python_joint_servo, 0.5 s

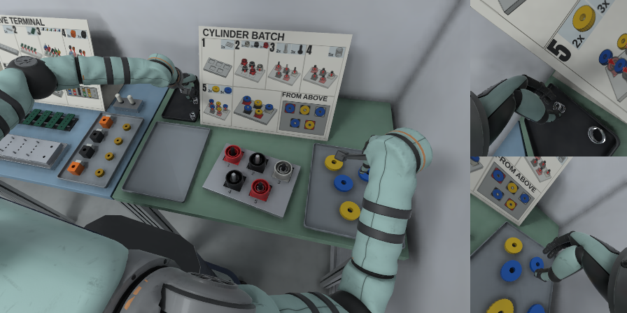R joints 16 42 19 110 73 -111 47, 465 -448 122, 0 0 -100, 99 -16 0, 32, tips 13 17 105, 20 62 106, 6 62 105. L joints 83 35 -91 66 72 -51 74, 648 107 40, 0 0 -100, -99 11 0, 22, tips 13 -22 105, 20 -56 106, 6 -57 105. Torso joints 282. Base. Camera 74 -296 661, 50 24 -83, 32 -94 -8
right.servo_j([0.279, 0.726, 0.339, 1.917, 1.279, -1.944, 0.818])
right.gripper.move(0.032)
right.move_thumb(0.013, 0.017, 0.105)
right.move_index(0.020, 0.062, 0.106)
right.move_middle(0.006, 0.062, 0.105)
left.servo_j([1.442, 0.609, -1.582, 1.146, 1.256, -0.894, 1.297])
left.gripper.move(0.022)
left.move_thumb(0.013, -0.022, 0.105)
left.move_index(0.020, -0.056, 0.106)
left.move_middle(0.006, -0.057, 0.105)
torso.move(0.282)
base.move(0.000, 0.000, 0.000)

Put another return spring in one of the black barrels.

right.gripper.move(0.033)
left.servo_j([1.419, 0.589, -1.583, 1.118, 1.230, -0.872, 1.294])
left.gripper.move(0.010)
left.move_thumb(0.013, -0.027, 0.104)
left.move_index(0.020, -0.051, 0.106)
left.move_middle(0.005, -0.052, 0.104)
